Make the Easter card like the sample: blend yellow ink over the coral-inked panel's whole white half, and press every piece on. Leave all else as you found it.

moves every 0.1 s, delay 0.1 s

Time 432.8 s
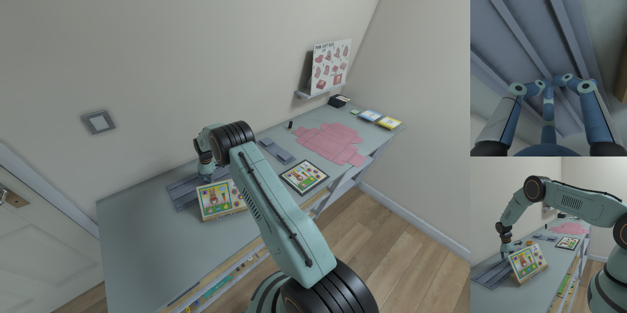C543 R463685399499600500455500411003t500494646i514509646m495503644e498574336

R486500520t500525482
R484500522
R484501522
R485503522t500522485i472483479m525484477
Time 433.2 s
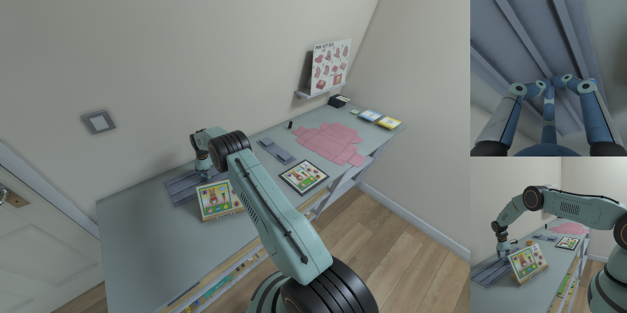C543 R457685407499600500456499410001t500496645i512508645m495503645e496585339

R487503520501499500500t500522484i472483478m527484476
R491503514t500523484i472483478m528484475
Rt500524483i471483477m529483474
hold
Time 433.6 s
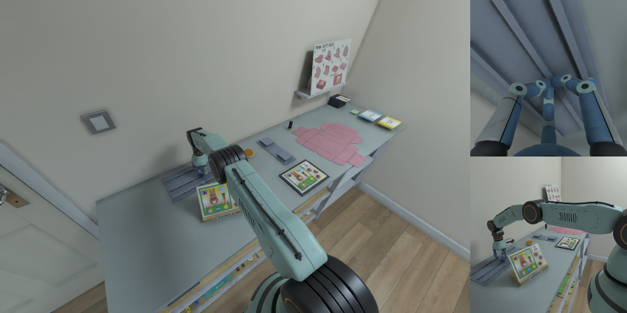C543 R454685411500600500456500410000t500496645i512508645m495503645e495596340

R498503503501500501500
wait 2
Rt500520486i474484480m525485478
Rt500505494i486491491m511494491
Rt500487500i503501500m492505500
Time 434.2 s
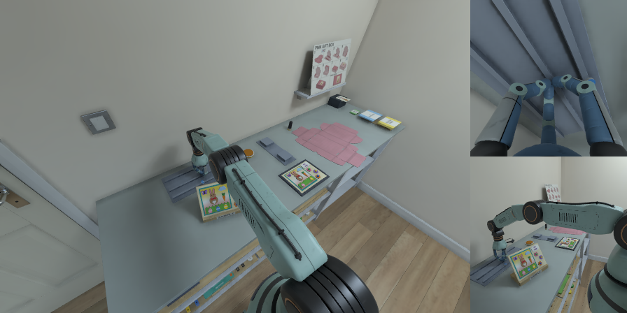C543 R454685412499600500456500410001t500495645i512508645m495503645e495596340

Rt500484501i509504502m485509502
Rt500484502i510505502
R500503501i510505503
Ri508504503
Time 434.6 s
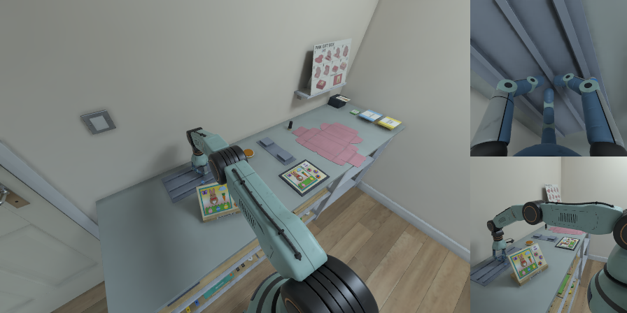C543 R454685412499600500456500410029t500478646i521512646m481511646e495596339

Ri503502501m498501500
Ri499500500
Ri498499499
R500498501
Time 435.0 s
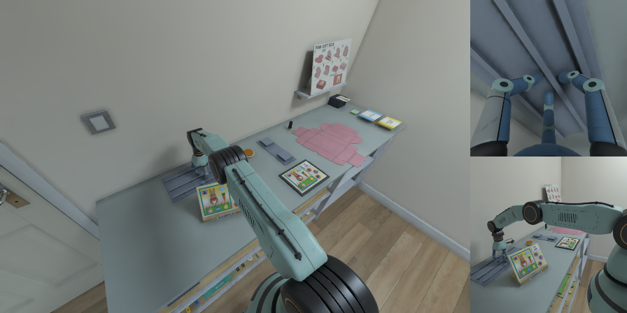C543 R454685412499600501456500410033t500476646i522513647m479512646e495596339

R500494500
R500489500i499499500
R500485500
R500485498500503500500
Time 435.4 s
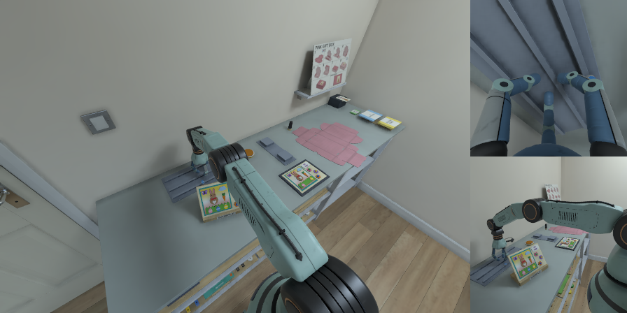C543 R454681412499600501456500410032t500476646i521512647m479512646e495593339

R500485496500510500500
R501490493500521500500
R502494490500535500500
R502498488499544500500
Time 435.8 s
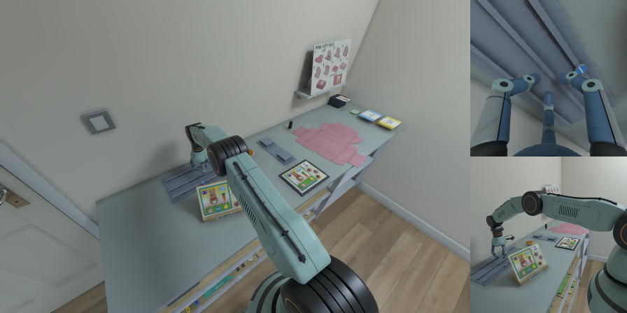C543 R455676409499600501430500429032t500476646i521512647m479512646e496583337

R502499487499546500500
R502500486499548500500
R502500486500548500500
R502500486500547500500
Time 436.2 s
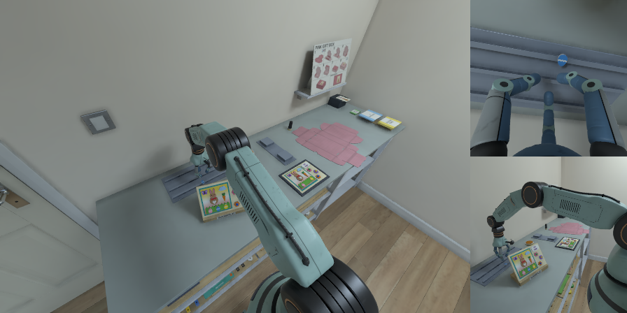C543 R455676403499600501400499492032t500476646i521512647m479512646e495575335

R502500486499548500500
R502500486499548500500
R502499487500547500500
R502500489500540500500
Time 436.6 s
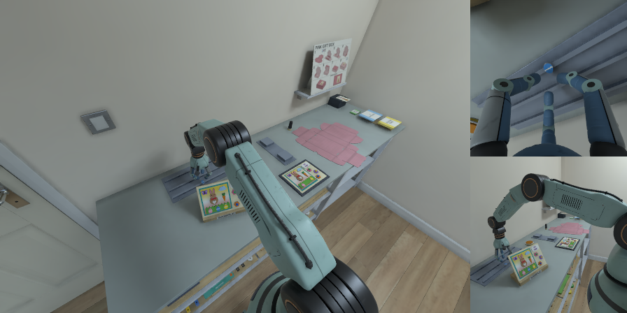C543 R456676397500600501420499560032t500476646i521512647m479512646e495569333

R501500492500531500500
R501500494500520500500
R500500498500509500500
hold
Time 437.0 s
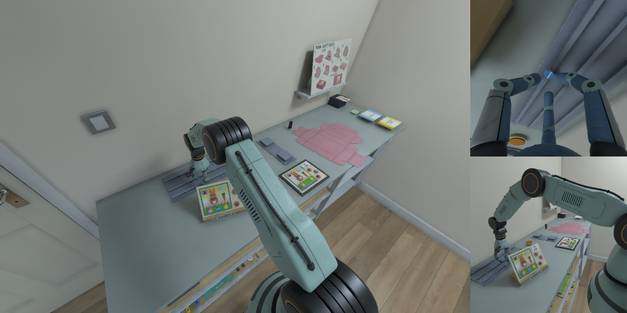C543 R457676395500600501444499583032t500476646i521512647m479512646e495567332

R500500500
hold
hold
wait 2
R500509499499499500500t500502500i497498499m503498499
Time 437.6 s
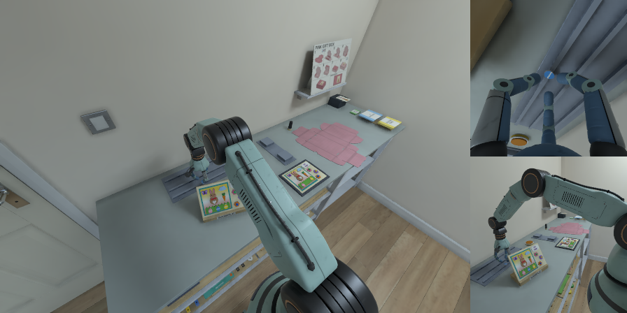C543 R457676395500600501444499583032t500476646i521512647m479512646e495567332

R499517499t500508497i489494495m511494495
R499518500500499500500t500503499i495498498m504497498
R499513500500499500500t500509497i489494495m511494495
R500508499t500499501i501500501m499500501
